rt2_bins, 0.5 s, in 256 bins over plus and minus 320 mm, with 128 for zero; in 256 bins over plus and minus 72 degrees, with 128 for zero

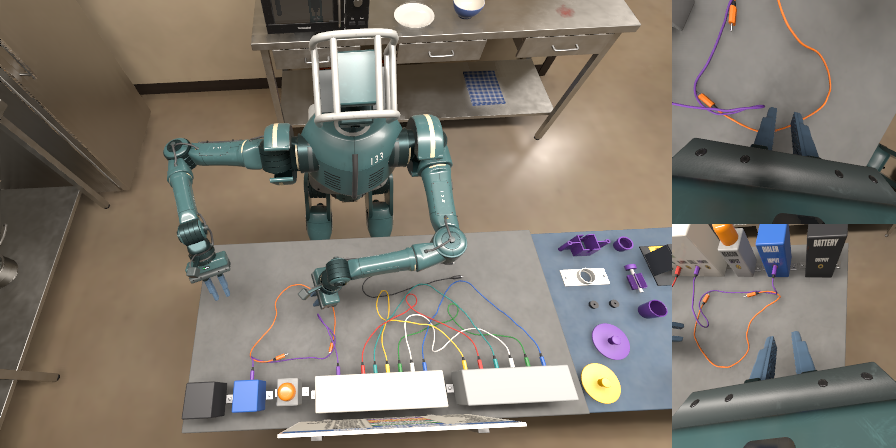R 412 -413 171, 61 19 -77, 29 -96 0, 22. L 425 -140 95, 8 -36 -93, -97 -24 1, 22. Base. Camera 702 -68 1159, -45 1 -89, 6 100 -2

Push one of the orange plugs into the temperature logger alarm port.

0 128 128 128 128 128 128 203 120 119 124 134 129 108 205 128 128 128
